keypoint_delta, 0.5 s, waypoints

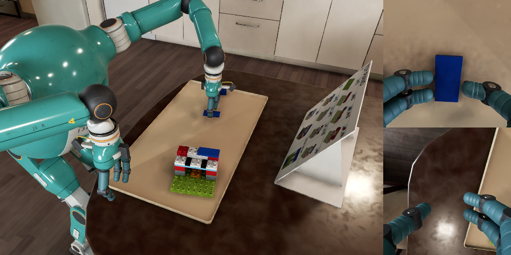R -180 568 501, 0 100 -1, 20 1 98, 41, tips 0 -29 145, 12 29 147, -12 29 147. L 78 706 1001, 0 100 1, -19 1 -98, 31, tips 0 25 129, 12 -23 131, -12 -23 131. Base. Camera 722, 0 62 79, 100 0 0

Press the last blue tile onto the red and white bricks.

R500500501500500495502500504t500501500i500500500m500500500 L501508500499499499500500499t500499500i500500500m500500500 B500500500
